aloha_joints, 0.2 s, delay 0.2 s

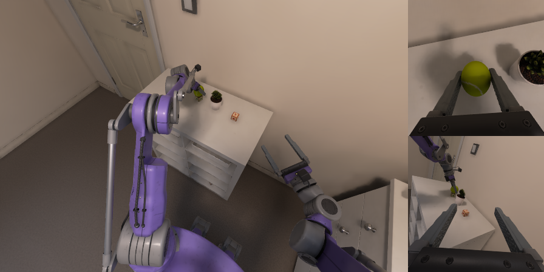R joints 5 7 148 92 54 65, 417 -22 998, 65 76 -7, 74 -60 31, 80. L joints 28 44 113 25 56 138, 645 455 831, 54 -6 -84, -11 -99 0, 55. Torso joints 277. Camera 18 36 1539, 45 28 -85, 53 -85 0
[0.482, 0.770, 1.968, 0.443, 0.981, 2.408, 0.69, 0.082, 0.129, 2.582, 1.602, 0.941, 1.128, 1.00, 0.277]

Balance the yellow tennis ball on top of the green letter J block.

[0.481, 0.772, 1.971, 0.443, 0.981, 2.408, 1.00, 0.082, 0.129, 2.583, 1.602, 0.941, 1.128, 1.00, 0.277]
